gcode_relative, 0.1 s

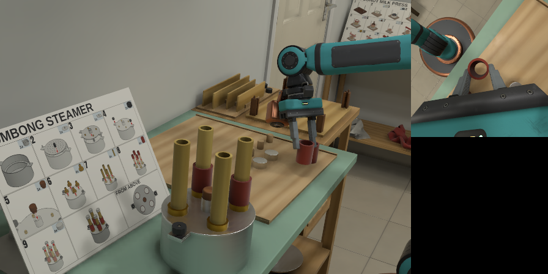R 428 75 920, -36 29 -89, 63 77 0, 40. Camera -23 1442 1514, 45 -81 -39, -86 -51 7

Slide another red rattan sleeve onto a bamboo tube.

G91 G1 X4.1 Y22.2 Z16.4 A0.2 B0.1 C0.8 S30.8
